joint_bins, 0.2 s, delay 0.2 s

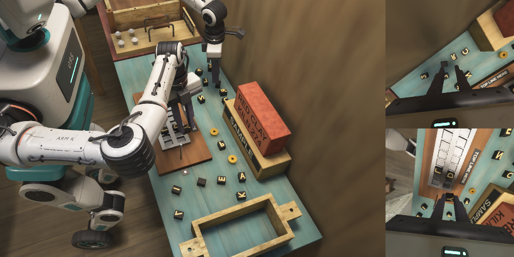R joints 105 18 -97 99 93 -94 -39, 457 -73 111, 16 -18 -97, 87 49 6, 26. L joints 109 29 -116 77 107 -74 34, 577 182 78, 11 -2 -99, -16 -99 0, 33. Torso joints 317. Base. Camera 437 -598 845, 4 57 -82, 100 -4 3

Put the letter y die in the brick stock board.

126 95 130 104 136 124 152 0 127 128 127 128 127 130 128 66 128 128 128 128
